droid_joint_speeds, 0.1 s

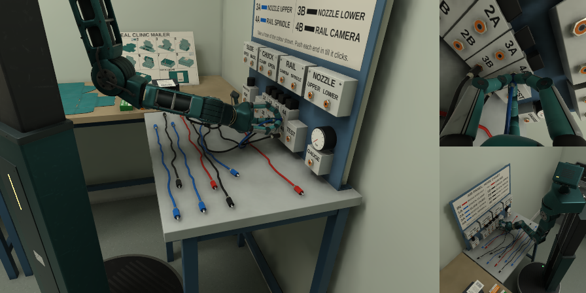R joints 61 2 78 66 -58 -14, 438 -357 105, 76 -63 -15, -50 -71 49, 6, tips 0 -10 151, 10 6 151, -10 6 152. Torso joints 812. Base. Camera -360 -697 444, 73 50 -46, 57 -82 2

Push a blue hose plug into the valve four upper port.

[0.00, 0.01, -0.02, 0.00, 0.01, 0.00, 0.73, 0.000, 0.000, 0.000, 0.000, 0.000, 0.000, 0.000, 0.000, 0.000, 0.000, 0.000, 0.000, 0.00]
